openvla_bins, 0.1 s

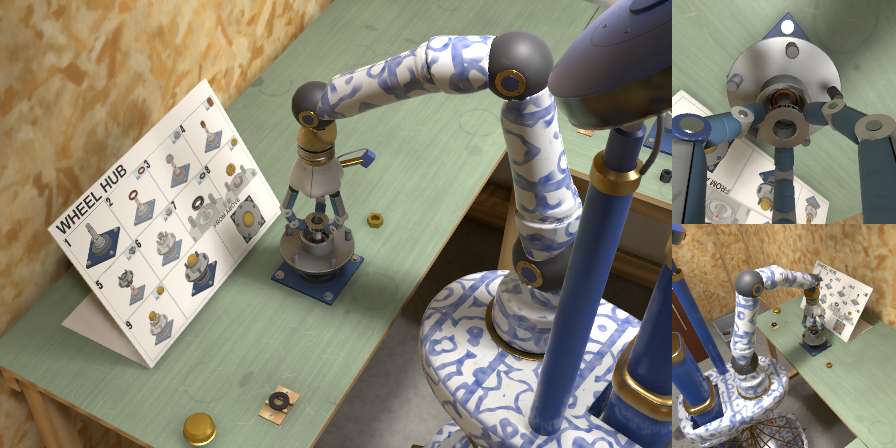R -32 -8 1687, 0 69 72, -19 71 -68, 36, tips 0 -26 146, 23 13 146, -23 13 146. Base. Camera 2203, 0 -69 -73

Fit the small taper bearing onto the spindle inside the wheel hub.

128 131 131 128 128 128 39 128 128 128 128 128 128 128 128 128 128 128 128
